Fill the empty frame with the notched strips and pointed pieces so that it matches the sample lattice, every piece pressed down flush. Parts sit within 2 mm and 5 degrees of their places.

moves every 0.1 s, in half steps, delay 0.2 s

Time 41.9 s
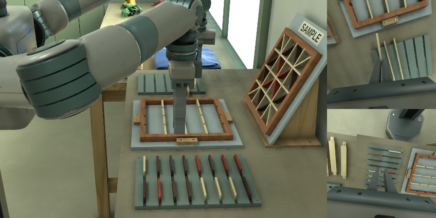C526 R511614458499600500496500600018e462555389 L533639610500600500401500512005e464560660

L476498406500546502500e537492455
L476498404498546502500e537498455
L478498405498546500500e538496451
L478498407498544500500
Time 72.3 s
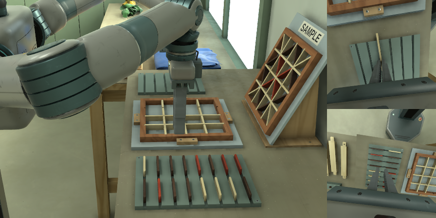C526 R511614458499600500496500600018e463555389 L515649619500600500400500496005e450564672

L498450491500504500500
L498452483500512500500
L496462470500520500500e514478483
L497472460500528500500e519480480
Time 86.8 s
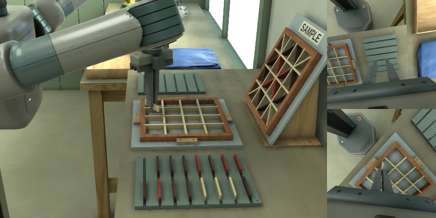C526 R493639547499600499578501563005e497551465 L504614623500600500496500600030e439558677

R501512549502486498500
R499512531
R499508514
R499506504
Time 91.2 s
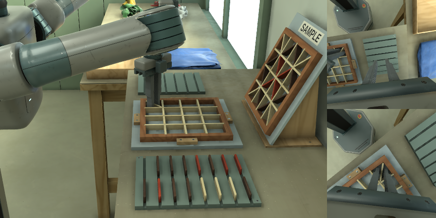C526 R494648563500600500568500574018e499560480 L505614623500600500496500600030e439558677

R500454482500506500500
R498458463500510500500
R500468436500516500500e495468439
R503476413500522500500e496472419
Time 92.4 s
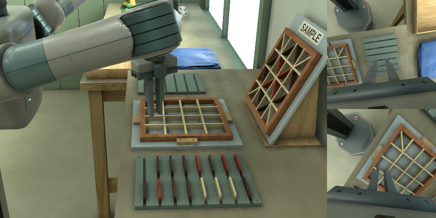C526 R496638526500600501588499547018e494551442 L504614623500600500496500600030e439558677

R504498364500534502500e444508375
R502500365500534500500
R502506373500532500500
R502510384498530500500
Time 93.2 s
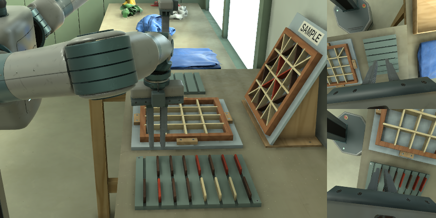C526 R498640482500600501599500510018e475555401 L504614623500600500496500600030e439558677

R498514483e495506493
R499508494500502500500
hold
hold
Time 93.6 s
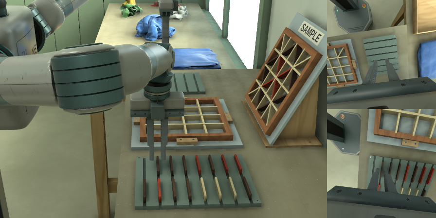C526 R498644475500600500600500504018e471557396 L504614623500600500496500600030e439558677

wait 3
R498500500
hold
hold
R498510500
R498522500
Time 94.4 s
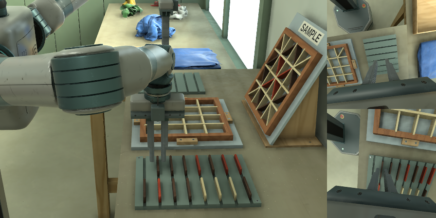C526 R498644475500600500600500503018e472558396 L504614623500600500496500600030e439558677

R498528500
R498526500
R498514500500498500500
R498506500
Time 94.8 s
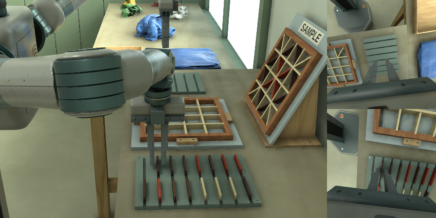C526 R498648475500600500600500503018e473560396 L504614623500600500496500600030e439558677

hold
R498500500500500500482
hold
hold
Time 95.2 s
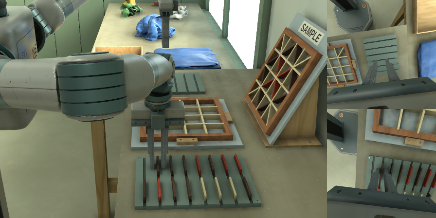C526 R498650475500600500600500504018e473561396 L504614623500600500496500600030e439558677

hold
R498494500
R498478500
R498458502
R501450515500504500500
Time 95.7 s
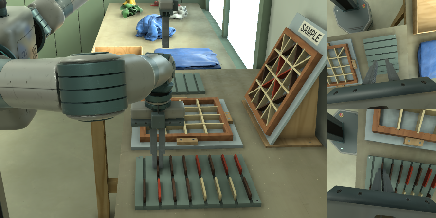C526 R498650475500600500600500504005e473560397 L504614623500600500496500600030e439558677

R503452533500510500500e515466532
R506462563500516500500e534464557
R509472586500522500500e548464578
R512482609500528500500e561470602
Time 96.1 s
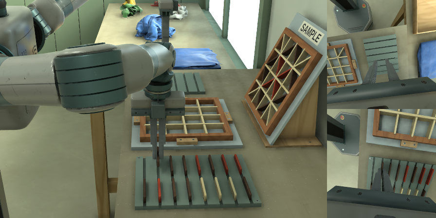C526 R499642478500600500600500500005e475555401 L504614623500600500496500600030e439558677

R513488624500530500500e564474615
R513494632500532498500e564480627
R515496635502534498500e555484627
R515498635502534498500
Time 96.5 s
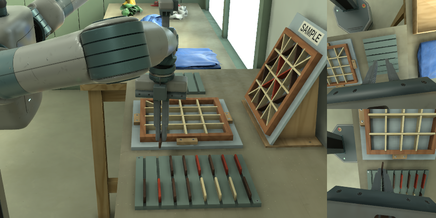C526 R501639494499600499599500487005e482550414 L505614623500600500496500600030e439558677

R515498635502534498500
R515498635502534498500
R515498635502534498500
R515498635502534498500e521500636
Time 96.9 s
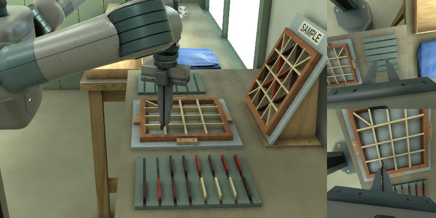C526 R504638521500600499593500464005e493547443 L504614623500600500496500600030e439558677

R515500633500534498500e512502636
R515502624500532498500e506504628
R511506613502528498500
R510510592502524498500
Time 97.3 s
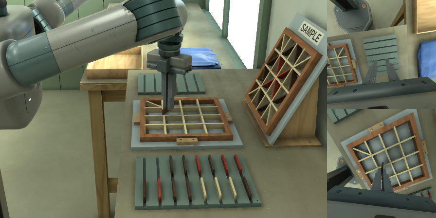C526 R507639545499600499584500446005e495547467 L504614623500600500496500600030e439558677

R507512571502520498500
R506512548
R503512531502508498500
R501508515
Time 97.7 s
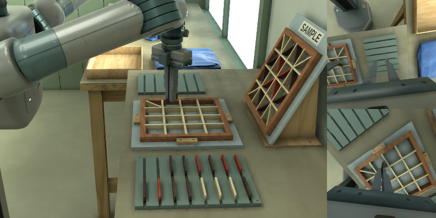C526 R509640561500600500576500434005e495550481 L504614623500600500496500600030e440558677

R499504504
hold
hold
hold
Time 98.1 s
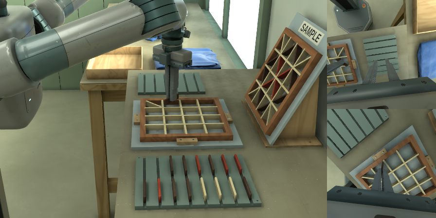C526 R509642564500600501574500433005e495551482 L504614623500600500496500600030e440558677

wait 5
R498500498
R498504498498500500500
R498512498
R498514498
R498512498
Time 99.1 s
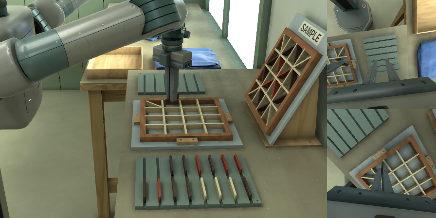C526 R509643564500600500574500433005e495551482 L504614623500600500496500600030e439558677

hold
hold
hold
R498512498
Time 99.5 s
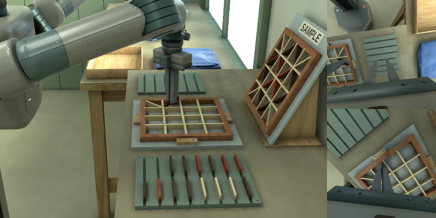C526 R509644564500600500574500433005e496552483 L504614623500600500496500600030e439558677

R497518497
R497524497
R497526497
R497526497
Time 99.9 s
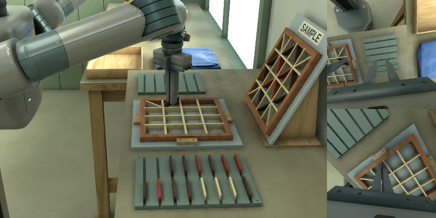C526 R509645564501600500574499433005e496553483 L504614623500600500496500600030e440558677

R497524497
R497520497
R498516498
hold
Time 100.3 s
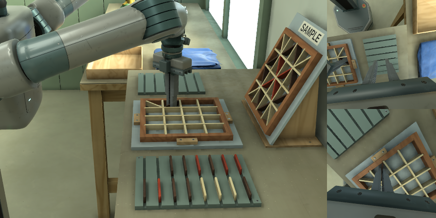C526 R509648564500600500574500433005e496554483 L504614623500600500496500600030e440558677

hold
hold
R498510498
R497502497500500500513
hold
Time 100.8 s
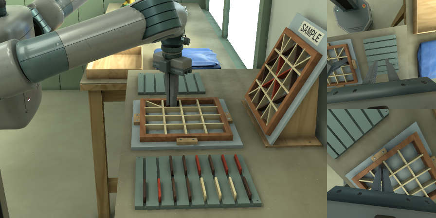C526 R509648564500600500574500433005e496555484 L504614623500600500496500600030e440558677

hold
R497492497502500500500
R498492498
R498478498
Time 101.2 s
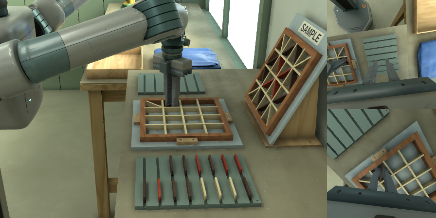C526 R509649564500600500574500433018e497555484 L505614623500600500496500600030e440558677

R499462496
R500452484500496500500
R500456463500490500500
R502466435500484500500
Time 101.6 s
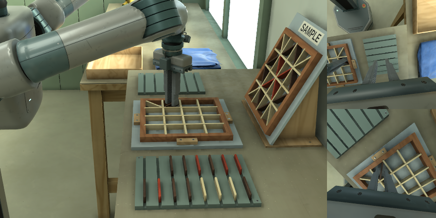C526 R509645563500600500574500433018e496553483 L505614623500600500496500600030e439558677

R504474411500478500500
R507484389500474500500e500488400
R508490375500470500500
R508494366500466500500
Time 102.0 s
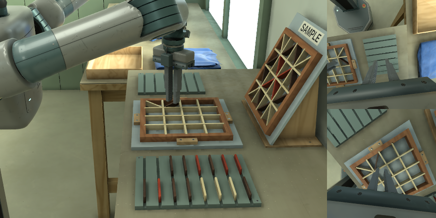C526 R510639549500600500582500442018e496549468 L505614623500600500496500600030e440558677

R506496364498466502500
R506498364498466502500
R508498364498466502500
R506498362500466500500e470516378
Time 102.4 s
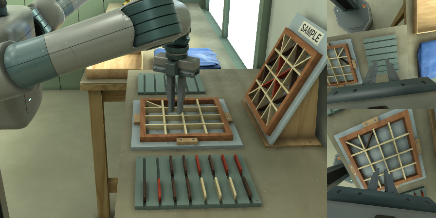C526 R512638529500600500590500457018e495549451 L504614623500600500496500600030e439558677

R506498362500466500500e463514381
R506498362500466500500e456516384
R508500364498466500500e453520389
R508506373498468502500e453522399
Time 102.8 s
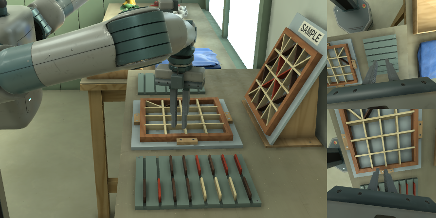C526 R514638506500600501597500477018e490551429 L504614623500600500496500600030e439558677

R507512385498472502500
R503518404500476502500
R503522425500482500500
R502522447498488500500
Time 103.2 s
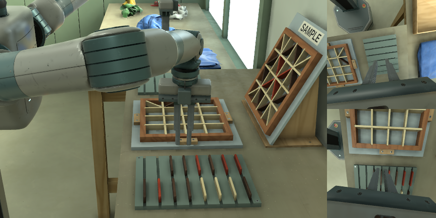C526 R515640485500600500600500496018e481554410 L504614623500600500496500600030e439558677

R502520466498492500500
R500514484
R498510491
R498504498
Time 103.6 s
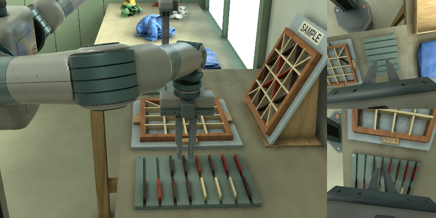C526 R516644475500600500600500504018e477559402 L504614623500600500496500600030e439558677

hold
hold
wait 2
R498510500
R498520500
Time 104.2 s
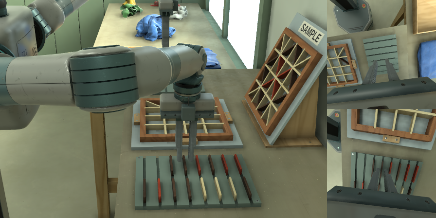C526 R516645475500600500600500504018e477559402 L504614623500600500496500600030e439558677

R498526500
R498524500
hold
hold
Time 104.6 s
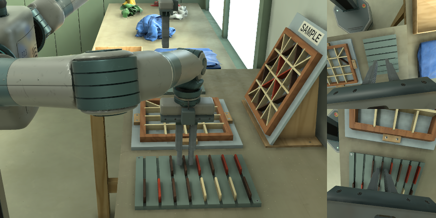C526 R516648475500600500600500503018e478561402 L504614623500600500496500600030e439558677

R498500500
R498500500500500498482
hold
hold
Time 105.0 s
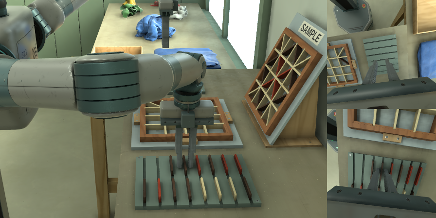C526 R516649475500600500600500503018e478562402 L504614623500600500496500600030e439558677

hold
R498494500
R498478500
R498458502500498500500
R498450516500496500500e503472515
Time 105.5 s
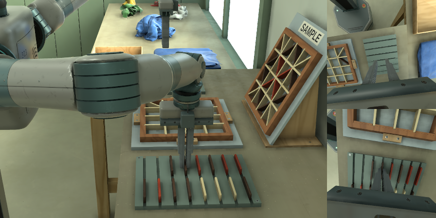C526 R516649475500600500600500504005e478562402 L504614623500600500496500600030e439558677

R501452533500490500500e514472530
R504462562500484500500e529474552
R507472586500478500500e543484571
R510482609500472500500e553486592
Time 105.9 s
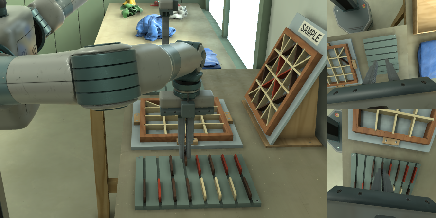C526 R516641479500600500600500507005e479557406 L504614623500600500496500600030e439558677

R511488623500470500500e558492607
R509494631502468500500e558496618
R510496636502466500500
R510498636502466498500
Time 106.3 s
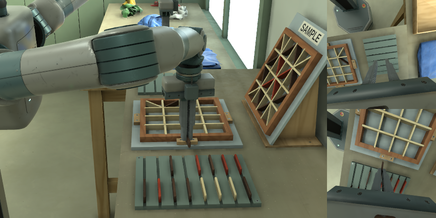C526 R518638498500600499597500523005e488555423 L505614623500600500496500600030e439558677

R510500636502466498500
R511500634502466498500
R511498634500466498500e528512629
R511498634500466498500e522512632
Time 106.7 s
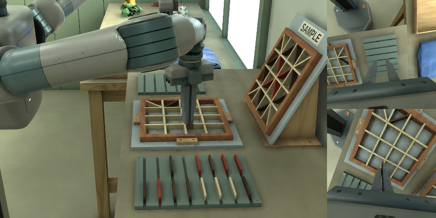C526 R520638522500600500590500543005e496556444 L504614623500600500496500600030e439558677

R509498633500466498500e515516633
R509502625502468498500e511524625
R509506613502470498500e505528614
R508510592502476498500e501526597
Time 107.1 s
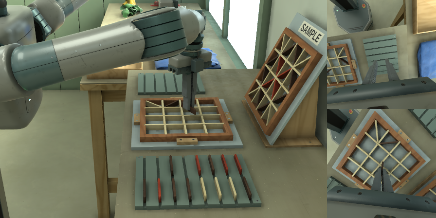C526 R522638542500600499581501558005e499557462 L504614623500600500496500600030e439558677

R506512573500480498500
R503512550500486498500
R501512531
R499508514502496500500
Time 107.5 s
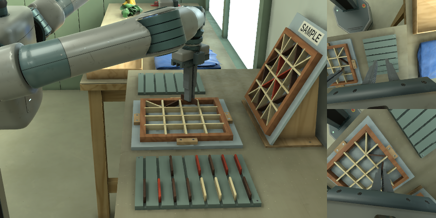C526 R524640560500600500571500570005e499561479 L505614623500600500496500600030e439558677

R499504504
hold
hold
hold
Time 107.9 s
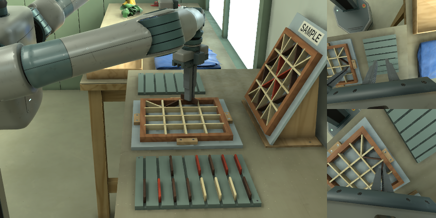C526 R524642564500600500568500573005e499563483 L504614623500600500496500600030e439558677

R498500498
R498504498
R497512497
R497516497
hold
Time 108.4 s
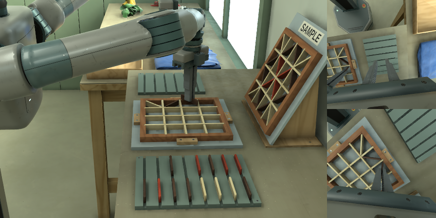C526 R524643564500600500568500573005e499563483 L504614623500600500496500600030e439558677

hold
R497506497
hold
hold
R497514497
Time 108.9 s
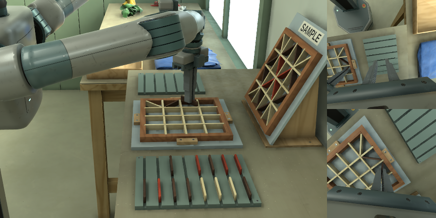C526 R524644564500600501568500573005e499564483 L504614623500600500496500600030e439558677

R497522497
R497528497
R497534497
R496530499
R496524499
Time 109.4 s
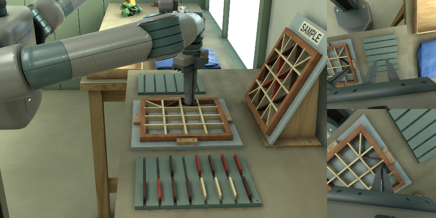C526 R524646564500600500568500573005e499565483 L504614623500600500496500600030e440558677

R496518499
R496520499500500500500
hold
hold
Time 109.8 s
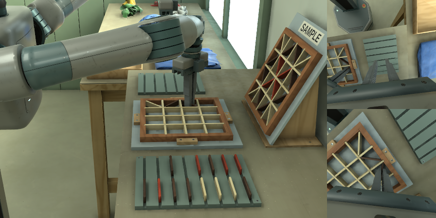C526 R524648564501600500568500573005e500567483 L504614623500600500496500600030e440558677

R496510499
R496502499502500502513
R496500499
hold
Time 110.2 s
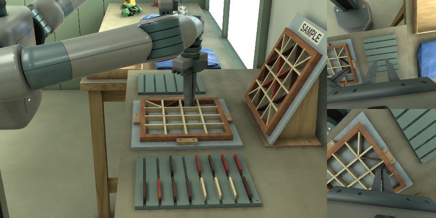C526 R524648564501600499568500573005e499567484 L504614623500600500496500600030e440558677

hold
R497492497
R498478498
R499462496
